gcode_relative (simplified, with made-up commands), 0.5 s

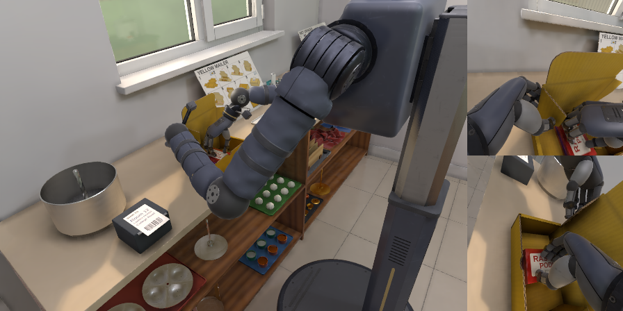R 551 27 839, 1 1 -100, 50 86 1, 28, tips 16 27 123, 21 69 125, 4 72 125, -12 74 122, -27 75 110. L 607 119 920, 9 -72 -69, -100 -5 -8, 35, tips 14 -22 124, 21 -71 125, 4 -71 125, -12 -70 122, -28 -73 109. Base. Camera -154 756 1433, 56 -64 -52, -78 -62 -8

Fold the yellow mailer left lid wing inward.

T1 G91 G1 X0.0 Y0.0 Z0.0 A0.0 B0.0 C0.0 S34.4
T2 G91 G1 X13.7 Y-16.7 Z1.9 A0.1 B1.5 C0.0 S27.8
T2 M100 (thumb) -0.7 2.8 -0.1
T2 M100 (index) 0.0 5.5 0.0
T2 M100 (middle) 0.0 6.5 0.0
T2 M100 (ring) 0.0 -1.3 -0.9
T2 M100 (little) 0.6 7.0 0.0
